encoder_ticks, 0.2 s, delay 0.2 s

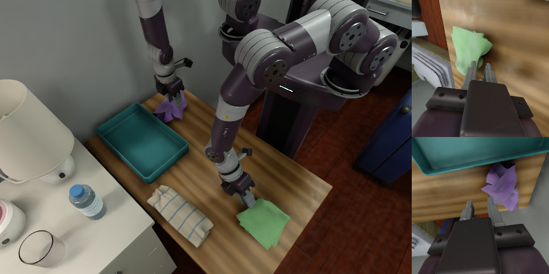R joints 17 42 10 129 -23 5 5, 306 -273 129, -11 0 -99, 1 -100 0, 33. L joints -23 57 32 79 -49 39 65, 403 156 46, -4 54 -84, -9 -84 -53, 21. Torso joints 814. Base. Camera 706 275 790, -43 -42 -80, -68 73 -2
2243,2529,2166,3516,1789,2100,2108,33,1782,2694,2414,2947,1495,2496,2782,21,814,0,0,2048

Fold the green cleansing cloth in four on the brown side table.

2243,2529,2165,3516,1789,2100,2108,33,1873,2565,2406,3090,1604,2316,2605,21,814,0,0,2048
